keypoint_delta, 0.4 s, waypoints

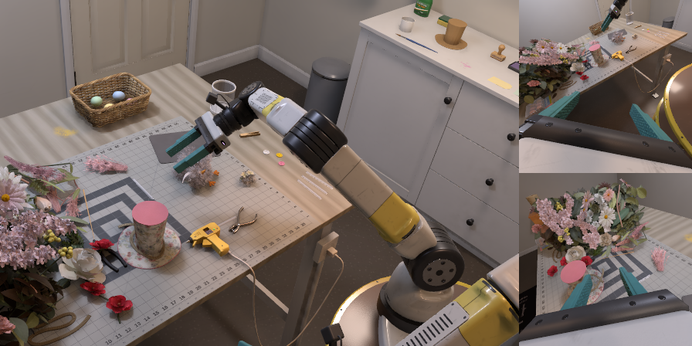R -91 963 1232, -74 60 -30, -38 1 93, 60. L 142 893 615, -39 62 68, 90 42 13, 110. Camera 1149, 8 62 78, 99 -13 0

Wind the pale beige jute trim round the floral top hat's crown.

done
